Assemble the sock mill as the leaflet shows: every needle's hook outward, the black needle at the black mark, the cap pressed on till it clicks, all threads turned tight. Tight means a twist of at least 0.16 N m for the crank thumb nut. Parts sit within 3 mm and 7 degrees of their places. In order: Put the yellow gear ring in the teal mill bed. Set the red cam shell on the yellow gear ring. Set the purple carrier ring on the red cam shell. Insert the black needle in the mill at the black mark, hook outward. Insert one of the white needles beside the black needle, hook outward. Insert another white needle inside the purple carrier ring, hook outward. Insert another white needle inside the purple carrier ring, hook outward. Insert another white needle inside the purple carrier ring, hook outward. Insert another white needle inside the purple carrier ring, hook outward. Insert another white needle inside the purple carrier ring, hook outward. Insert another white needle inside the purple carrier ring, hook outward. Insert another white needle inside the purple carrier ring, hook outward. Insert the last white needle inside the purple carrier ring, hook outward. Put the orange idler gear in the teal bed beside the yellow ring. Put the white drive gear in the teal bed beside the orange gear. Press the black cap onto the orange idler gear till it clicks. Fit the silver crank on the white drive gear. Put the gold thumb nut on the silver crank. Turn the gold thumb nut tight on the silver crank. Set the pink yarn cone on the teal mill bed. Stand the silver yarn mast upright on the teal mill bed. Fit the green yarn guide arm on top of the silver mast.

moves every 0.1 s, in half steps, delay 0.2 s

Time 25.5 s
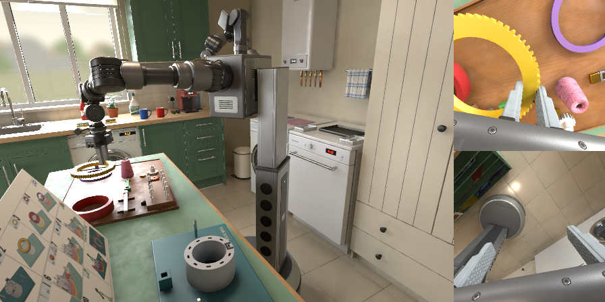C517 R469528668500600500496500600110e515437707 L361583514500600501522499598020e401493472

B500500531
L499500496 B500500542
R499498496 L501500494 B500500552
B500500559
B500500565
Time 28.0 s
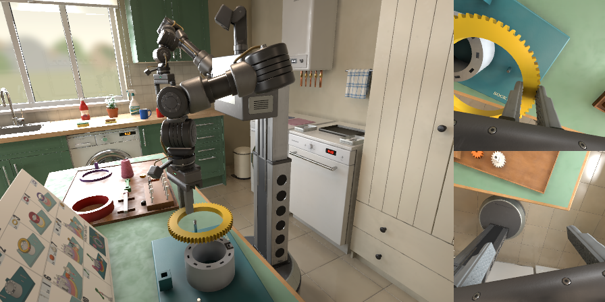C517 R417528592500600500421500561110e417437651 L466583410500600500439500579020e523493413

hold
hold
hold
hold
hold
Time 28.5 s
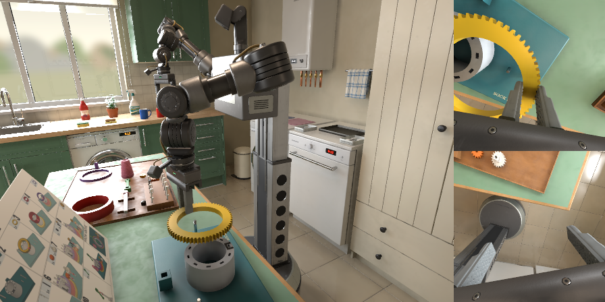C517 R417528591500600500421500561110e417436651 L466583410500600500439500579020e522492413

L501498471500486500500
L502496439500470500500
L503498410500456500500
L503504402498452500500
L501518416498460500500
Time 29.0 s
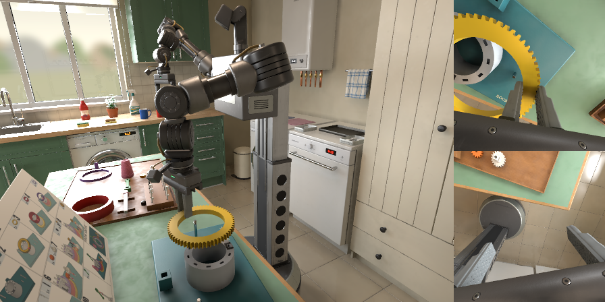C517 R417528592500600500421500561110e417436651 L466583402500600501429499571020e522492413

L501530443498474500500
L500524473498486500500
hold
L500498500
hold
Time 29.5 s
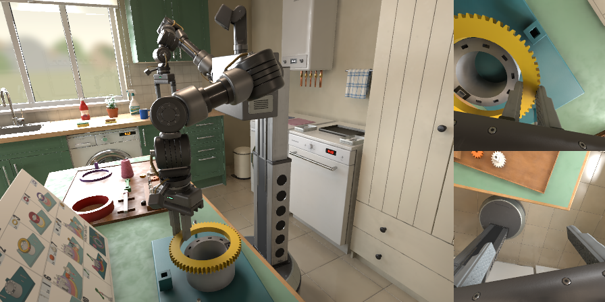C517 R417528591500600500421500561110e417436651 L466588387500600501413499550020e517496414

hold
hold
L500500500
L504502501
L508504500
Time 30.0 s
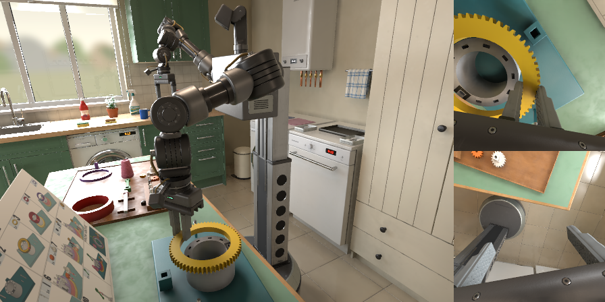C517 R417528591500600500421500561110e417436651 L466588387500600501414499550020e517496414

L511504498
L509506498
L505508497
L502510499
L500510500
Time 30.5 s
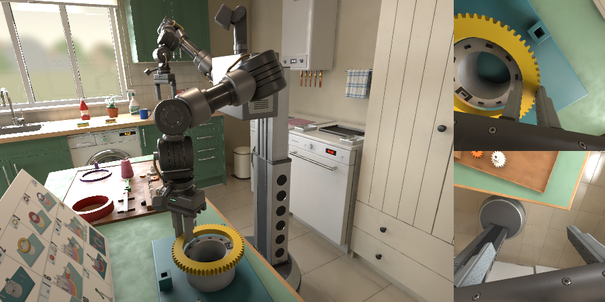C517 R417528592500600500421500561110e417436651 L468589387500600501414499550020e518497414

L501510502
L501506502
hold
L500500500
hold
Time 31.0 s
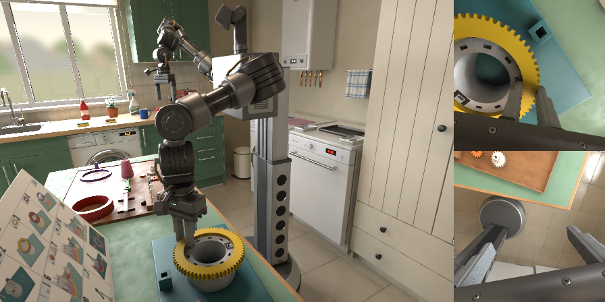C517 R417528592500600500421500561110e417436651 L468592387500600500414500550020e517498414

hold
L505500497
L509500496
L510500494
L512500493
L514500493
L514500491498498500510
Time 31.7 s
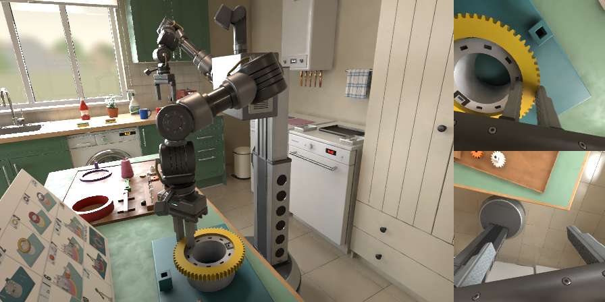C517 R417528592500600500421500561110e417436651 L468592387499600501414499550020e518498414

L519500490497498497506
L519502490499500498508
L516502493
L516502492499498496507
L516502492
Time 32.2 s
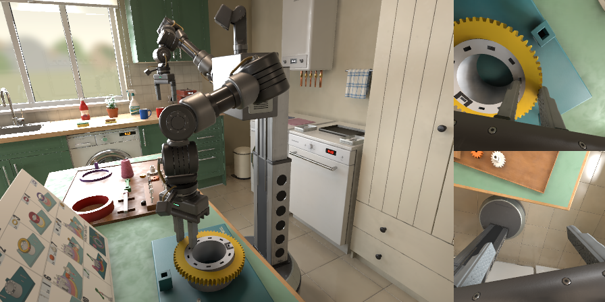C517 R417528592500600500421500561110e417436652 L469592386498600501414498550028e520498414

L514502493499498498504
L514502493
L512500495499500498503
hold
hold
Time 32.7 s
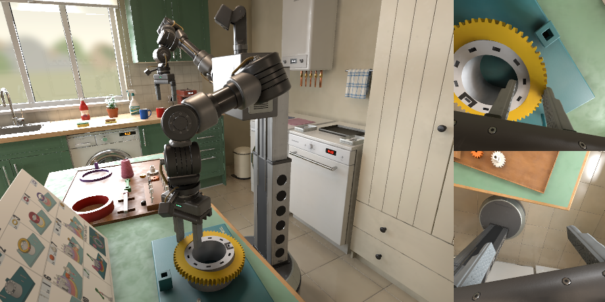C517 R417528592500600500421500561110e417436651 L471592385498600501414498550041e520498413

L509500498499498498500
hold
hold
L507502497
L504504499
L504514499
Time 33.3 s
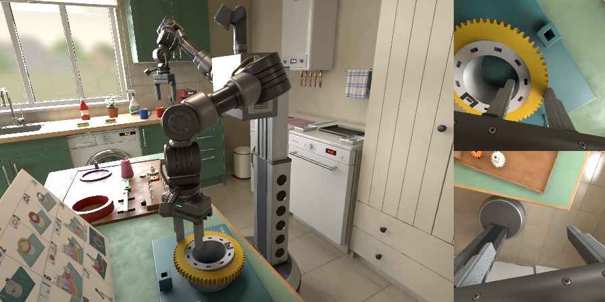C517 R417528592500600500421500561110e417436651 L471592385499600501414499550045e520498413

L504526499
L504532499
L504532499
L504530499
L506528499
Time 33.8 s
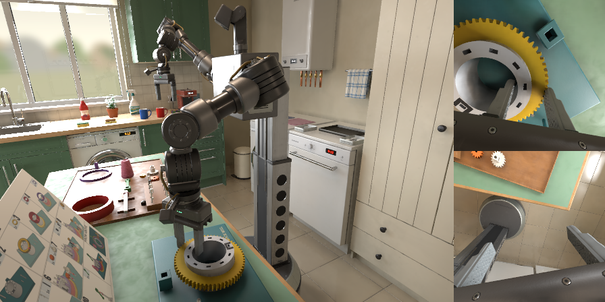C517 R417528592500600500421500561110e417436651 L471596385499600501413499550044e519500414

L504528499
L504528499
L504524499
L504518499
L504514499
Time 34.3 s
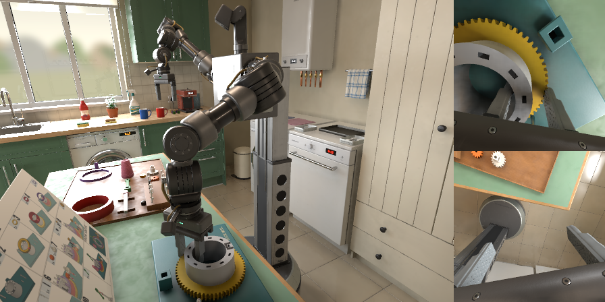C517 R417528592500600500421500561110e417436651 L471603385499600500413499550044e517504414

L504512499
hold
hold
hold
hold
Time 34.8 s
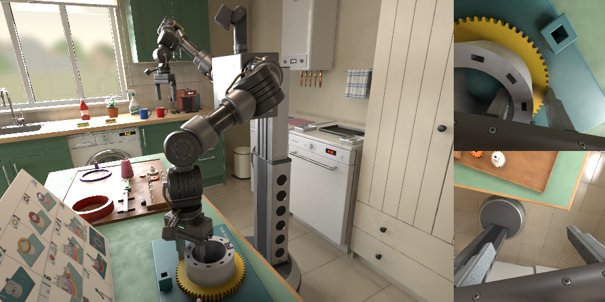C517 R417528592500600500421500561110e417436651 L471606385499600500413499550044e516506414

hold
L502502500499500498506
L500500502
L500498502e496494501
L498490501e498486501
L498466501
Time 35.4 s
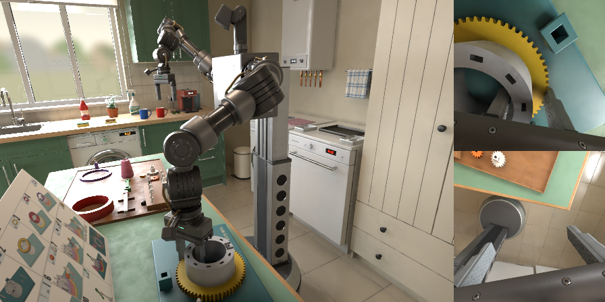C517 R417528592500600500421500561110e417436651 L471606385500600500413500550048e516506414

L498436501
L500406502
L494386507502504500500
L473390527502520500500
L447408551500538500480
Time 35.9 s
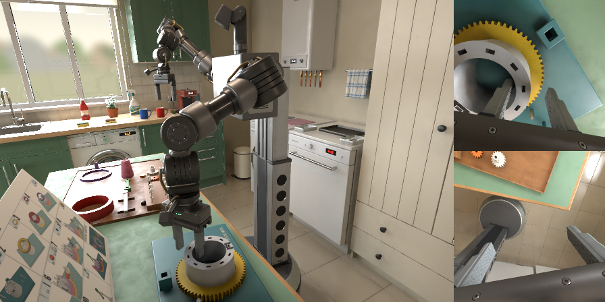C517 R417528592500600500421500561110e417436651 L471595385500600500413500550050e519499414

L423446572500556500500
L408482585500566498500
L403510590500572498500e415490521
L402520592500572500500e407492527
L404522592500572500500
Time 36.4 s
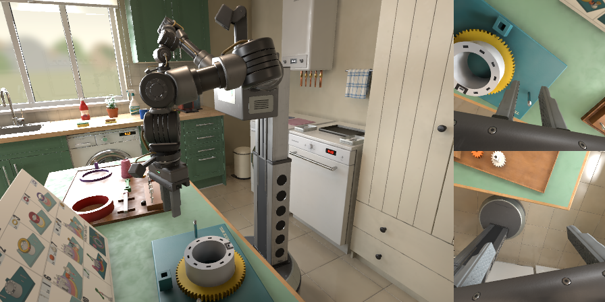C517 R417528592500600500421500561110e417436651 L457576398499600500436500577030e513489415

L404522592500572500500
L404522592500572500500
L402522592500570500500
L402524592500570500500
L405522591501570502500
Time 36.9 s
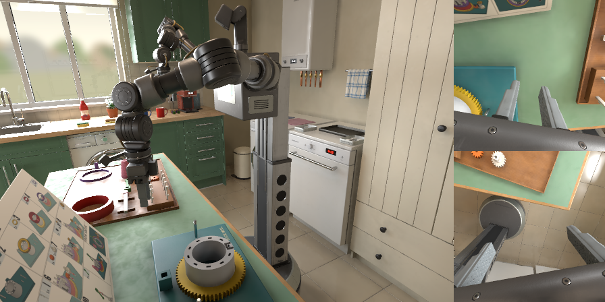C517 R417528592500600500421500561110e417436651 L433582421500600500493500600030e489489424

L407522591501572502500
L405522591500572502500
L402522592500572500500
L405522591500570500500
L413518582500562502500
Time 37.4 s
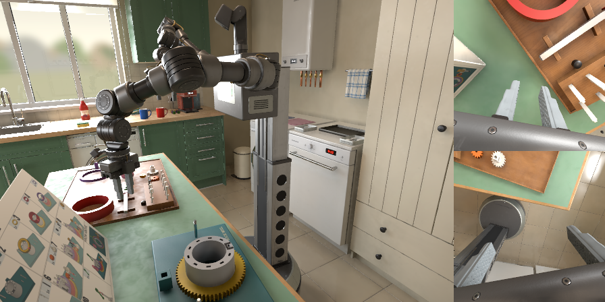C517 R417528592500600500421500561110e417436651 L409587444500600500553500585030e465492442

L425518573500556502500e442536599
L444514555500544502500e456542584
Re500500500 L463510536500530500500e468532566
L479504518500514500500
hold
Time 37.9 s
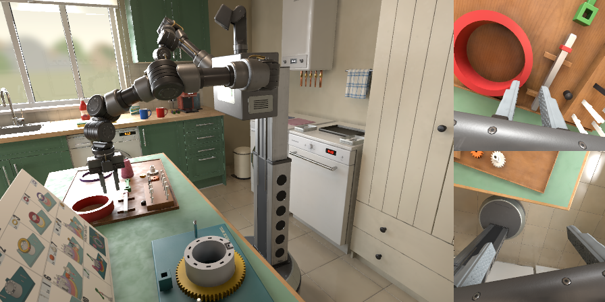C517 R417528592500600500421500561110e417436651 L389592464500600500588500547030e447500468

hold
hold
hold
hold
L501524494
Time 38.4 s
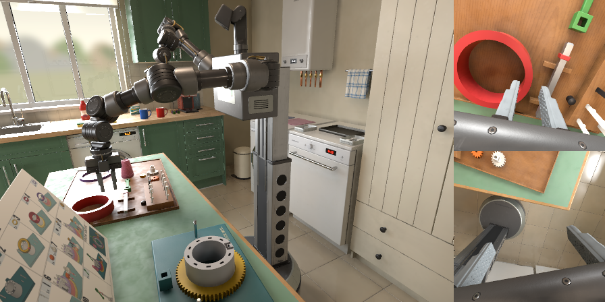C517 R417528592500600500421500561110e417436651 L386593466500600500591500542030e445501473

L502546490
L504558491
L501552496500502500469
L500534500
hold
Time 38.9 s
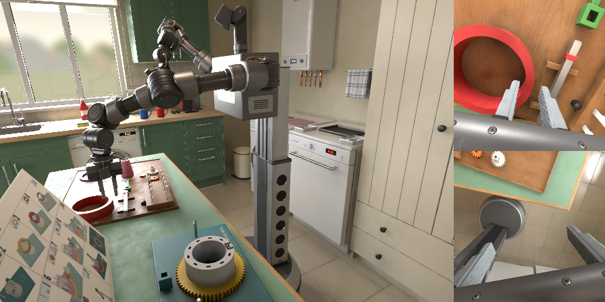C517 R417528592500600500421500561110e417436651 L387600465500600500591500542030e445507474

L500500500
hold
hold
hold
hold
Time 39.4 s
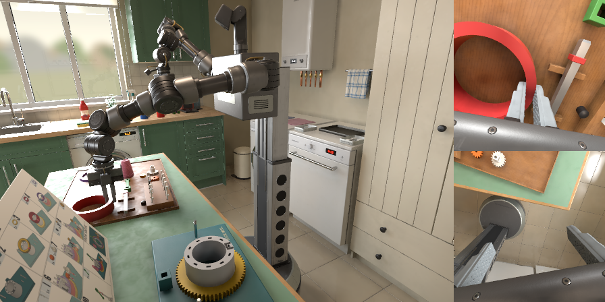C517 R417528592500600500421500561110e417436651 L387604464500600500591500541012e445511476

L504472499500498500500
L514446493500492500500
L549436477500470500500
L587448463500450500500
L610458450500436502500
L616470445500430502500
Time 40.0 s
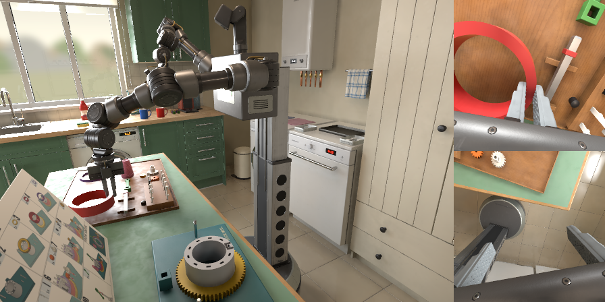C517 R417528592500600500421500561110e417436651 L390597463501600500587499549012e448503467

L613478438500428500500
L604480432502428500500
L598480424500426500500
L593480417500426500500e596484432
L589482410500426500500e591476443
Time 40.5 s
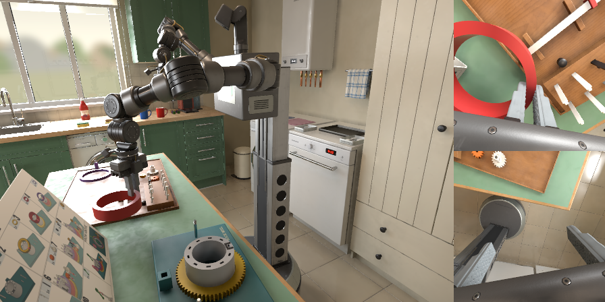C517 R417528591500600500421500561110e417436651 L417589448500600500545500589012e472497435

L584482407500428500500e590482451
L580482404500428500500e588490457
L577480401500426500500
L573480400498428500500
L573482398498428500500e566486481
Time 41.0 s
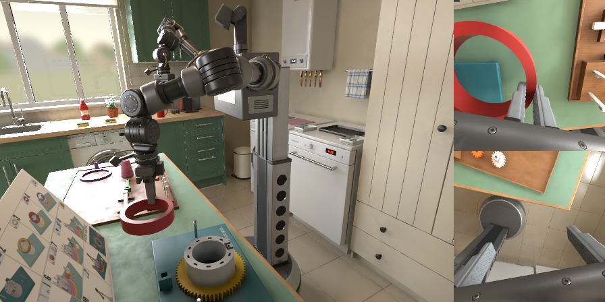C517 R417528591500600500421500561110e417436651 L439585426500600501483499598012e495493421

L571480398498428500500
L572480396498428500500
L571484400500428500500
L568494403500432500500
L553512424499446498500
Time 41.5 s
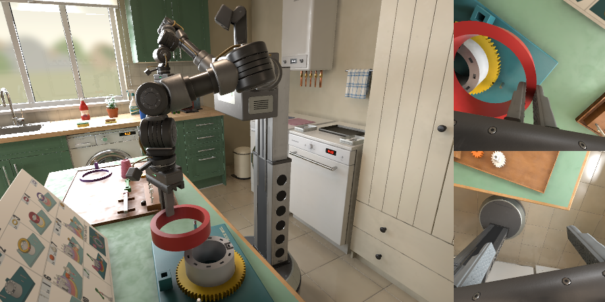C517 R417528592500600500421500561110e417436652 L457581401499600500428499569012e513492415

L537526449499464498500
L518522476
L506508491498494500500
hold
hold
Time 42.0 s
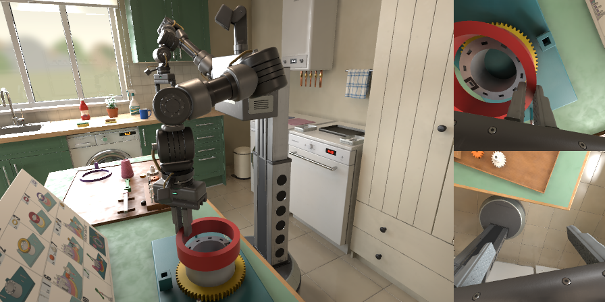C517 R417528591500600500421500561110e417436651 L469584384499600501406499534012e518495414

hold
L500498502
hold
hold
L500496502499500498500
hold
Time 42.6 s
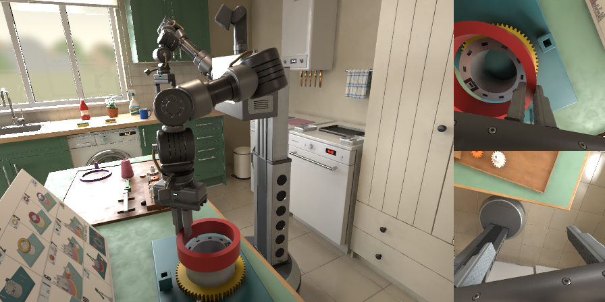C517 R417528591500600500421500561110e417436651 L469584384499600500406499534012e519495414

L500498500
L500502502
L499504504
L499506506
L499508504
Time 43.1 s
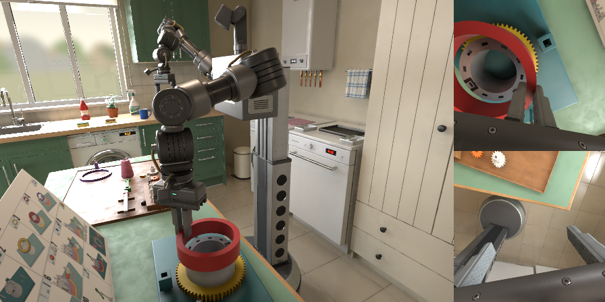C517 R417528592500600500421500561110e417436651 L468584384500600500406500534012e518495414

L501510502
L502512500
L502512500
L500510500
L500510502
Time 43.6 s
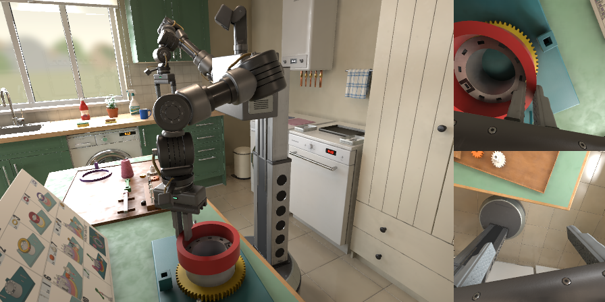C517 R417528592500600500421500561110e417436651 L468587384500600500406500534012e518496414

L500510502
L501510502
L500510500
L500510500
L500508500
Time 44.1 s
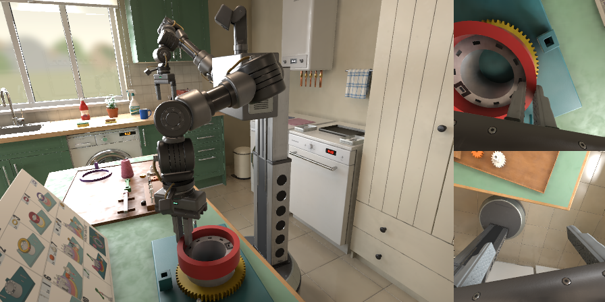C517 R417528592500600500421500561110e417436651 L468590385500600500406500534012e517498414

hold
hold
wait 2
L502500500
L507500497
L513500497
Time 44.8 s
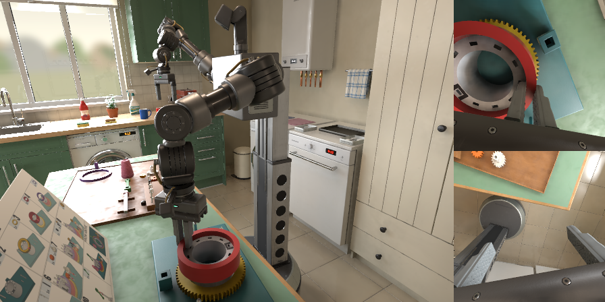C517 R417528592500600500421500561110e417436651 L468592384500600500406500534012e517499414

L514498495
L515498495
L516498493
L518500494499500498510
R504498499 L522500493499500496506
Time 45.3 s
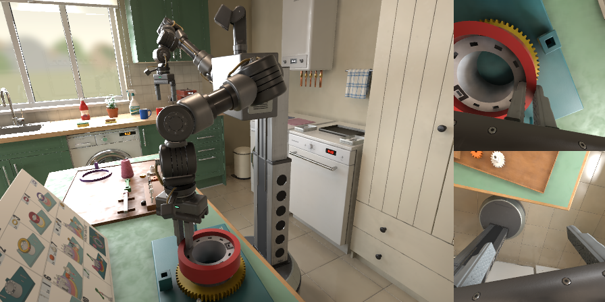C517 R417528592500600500421500561110e417436652 L469592384498600500406498534012e518499414

L525500491497500495510
L525500491
L518500494499500496503
L520500492
L518500494499500496503
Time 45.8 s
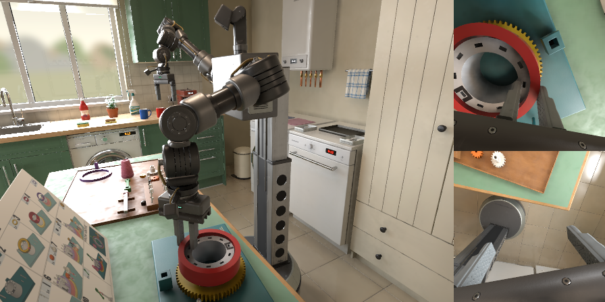C517 R417528592500600500421500561110e417436651 L470592384498600500406498534028e520499414

hold
L514500495499500498503
hold
hold
L511500496
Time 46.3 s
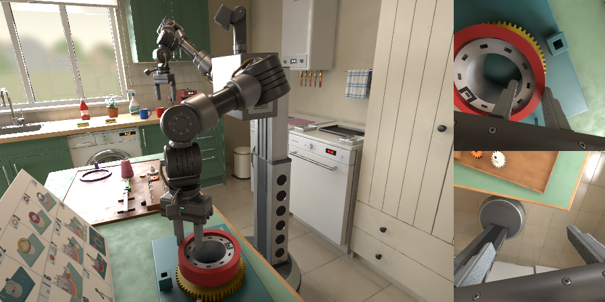C517 R417528592500600500421500561110e417436651 L471592383499600500406499534037e520499413

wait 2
L509500496
L507504497
L507514497
L507526497
L509528498
L509524496
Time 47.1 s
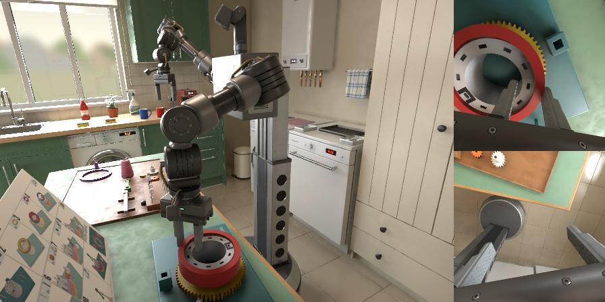C517 R417528592500600500421500561110e417436651 L471593383499600500406499534037e520500414

L509520496e492502500
L509514496
L509508498
hold
hold
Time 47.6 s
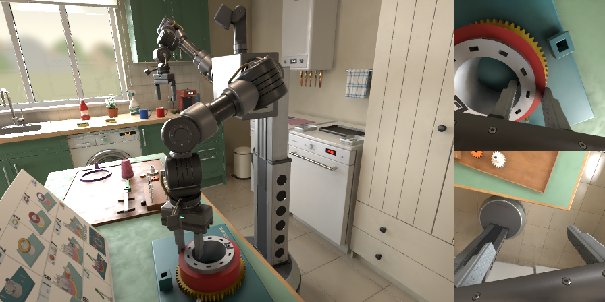C517 R417528592500600500421500561110e417436651 L471598383499600500406499534037e518501414

L504504499499500498506
L502502500
L500500500
L500494500
L498474501
L497454505
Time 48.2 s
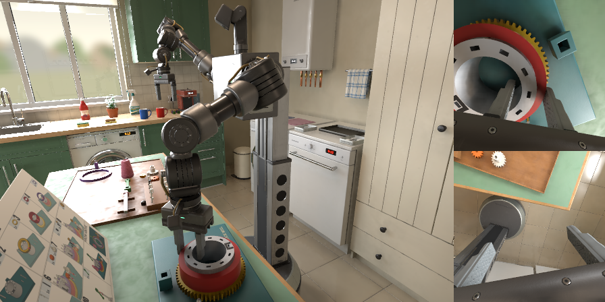C517 R417528591500600500421500561110e417436651 L472598383500600499406500534043e518501414

L487448522500496500500
L473456543500494500485
L460478565500490500500
L454500573502490499500
L458512566502490499500
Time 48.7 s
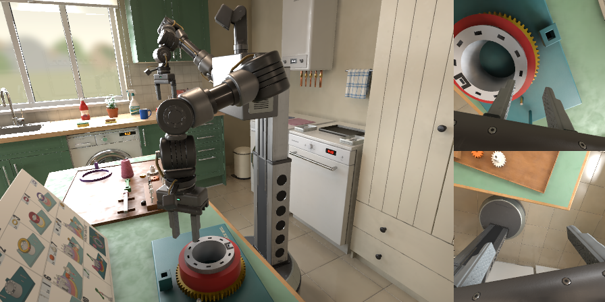C517 R417528592500600500421500561110e417436651 L468588389499600499405500531036e520497414

L465512553500492500500
L481508530500496500500
hold
hold
hold
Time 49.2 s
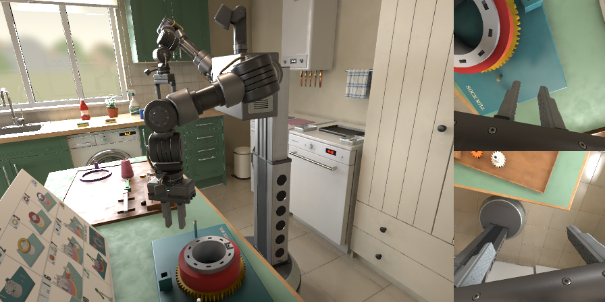C517 R417528592500600500421500561110e417436651 L460590402500600499403500525028e515498414

hold
B500500498
B500500492
B500500482
B500500472
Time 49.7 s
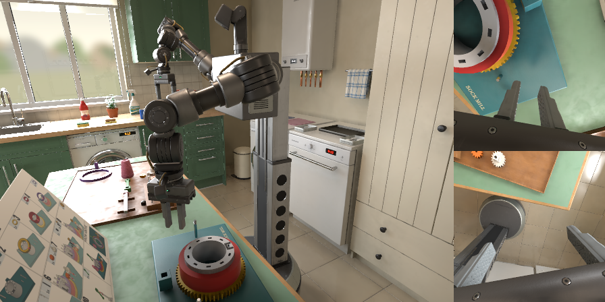C517 R417528592500600500421500561110e417436651 L459590402500600500403500526028e514498414

R499500504 L497498503 B500500463
B500500455
R499500504 L497498503 B500500447
B500500440
R501500502 B500500434
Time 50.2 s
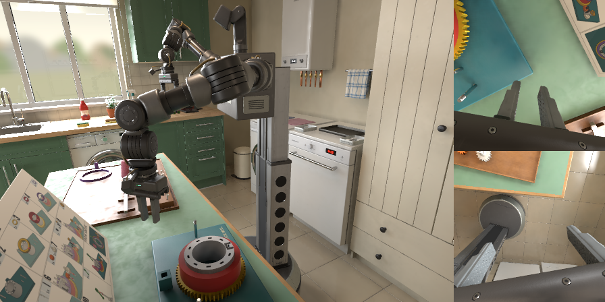C517 R421528606500600500430500571110e426436663 L437590412500600500407500538028e496498417

L500500502 B500500429
R501500502 B500500426
L500500502 B500500422
L500498502 B500500420
B500500417
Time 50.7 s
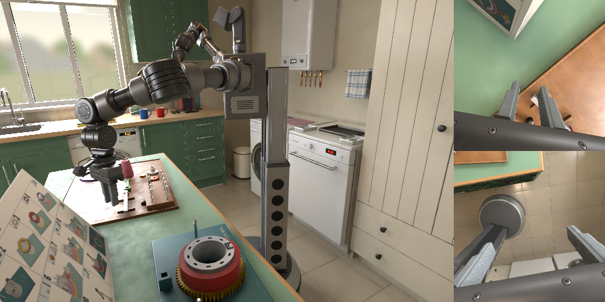C517 R432528632500600500450500587110e452436685 L398590440500600500420500560028e458498429

B500500417
B500500419
R502500500 B500500420
B500500424
B500500429
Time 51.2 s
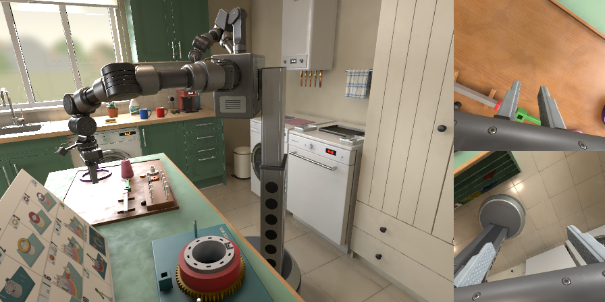C517 R454528657500600500479500598110e488436702 L363590485500600500442500582028e417498456

B500500434
L500500498 B500500441
B500500447
R499500498 L501500496 B500500455
B500500464
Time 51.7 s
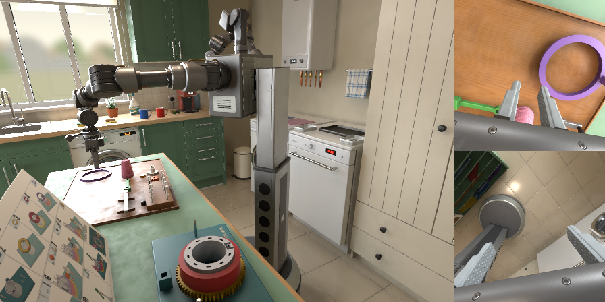C517 R477528672500600500504500600110e523436707 L346590528500600500464500593028e390498488

B500500472
B500500482
L501500496 B500500491
R499498498
hold
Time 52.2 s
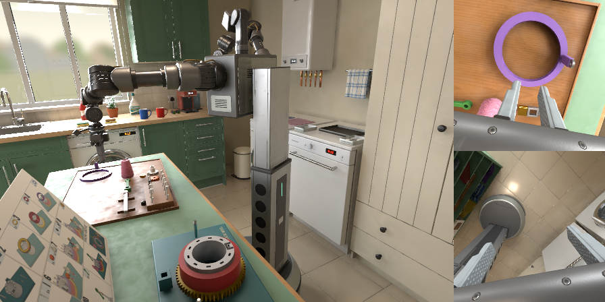C517 R488528677500600500515500599110e539436707 L343590547500600500475500597028e381498505

hold
hold
hold
L482500514500496500500
L465504527500492500500
